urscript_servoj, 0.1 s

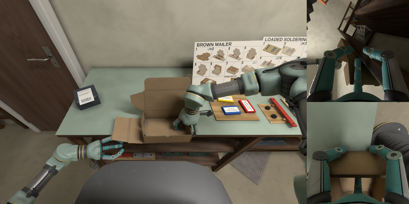R joints 92 32 -122 108 -120 73 86, 446 -167 869, 1 -4 -100, -89 46 -2, 63, tips 0 -40 147, 35 20 146, -33 20 146. L joints -7 40 -15 98 -84 64 43, 364 165 826, 28 -92 -28, 38 38 -84, 30, tips 0 23 146, 20 -11 147, -20 -11 146. Torso joints 429. Base. Head 0 49. Camera 100 0 1462, 66 0 -75, 0 -100 0
servoj([1.6055, 0.5502, -2.1329, 1.8823, -2.0920, 1.2699, 1.4979]) # right
rq_move(141) # right
set_thumb([0.000, -0.040, 0.147]) # right
set_index([0.035, 0.020, 0.146]) # right
set_middle([-0.033, 0.020, 0.146]) # right
servoj([-0.1198, 0.6947, -0.2696, 1.7079, -1.4664, 1.1167, 0.7507]) # left
rq_move(202) # left
set_thumb([0.000, 0.023, 0.146]) # left
set_index([0.020, -0.011, 0.147]) # left
set_middle([-0.020, -0.011, 0.146]) # left
set_torso([0.429])
set_base([0.000, 0.000, 0.0000])
set_head([0.0011, 0.8485])

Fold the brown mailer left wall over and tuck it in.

servoj([1.5929, 0.5295, -2.1430, 1.8636, -2.1049, 1.2747, 1.5108]) # right
rq_move(114) # right
set_middle([-0.057, 0.025, 0.148]) # right
servoj([-0.1095, 0.7514, -0.2569, 1.8671, -1.5053, 1.0734, 0.9320]) # left
rq_move(199) # left
set_index([0.021, -0.011, 0.147]) # left
set_base([0.000, 0.000, 0.0006])
